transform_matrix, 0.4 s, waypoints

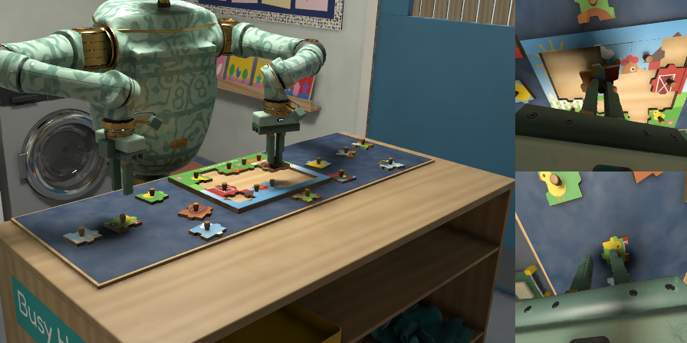R 450 -375 84, 0 0 -100, 99 11 0, 29. L 522 26 83, 0 0 -100, -34 -94 -1, 11. Base. Camera 1514 -1017 560, -67 66 -34, 70 72 3
right matrix: -0.111 0.994 -0.002 0.450 0.994 0.111 -0.001 -0.375 -0.001 -0.002 -1.000 0.084; gripper: 0.029
left matrix: 0.939 -0.344 0.004 0.522 -0.344 -0.939 0.005 0.026 0.002 -0.006 -1.000 0.083; gripper: 0.011
base: 0.000 0.000 0.000

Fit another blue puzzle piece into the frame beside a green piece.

right matrix: -0.102 0.995 0.003 0.477 0.995 0.103 -0.006 -0.474 -0.007 0.003 -1.000 0.080
left matrix: 0.936 -0.353 -0.004 0.497 -0.353 -0.936 -0.002 -0.044 -0.003 0.003 -1.000 0.078; gripper: 0.000
